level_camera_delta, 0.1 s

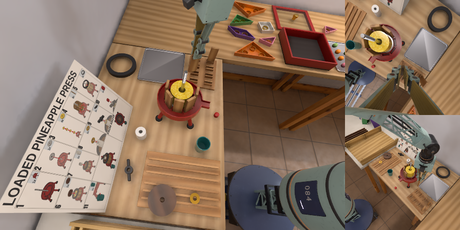R 133 463 509, 2 100 1, -30 -1 95, 9. Base. Camera 680, 7 89 44, 100 -8 0

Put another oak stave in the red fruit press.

R454484460499481502491 B500500500
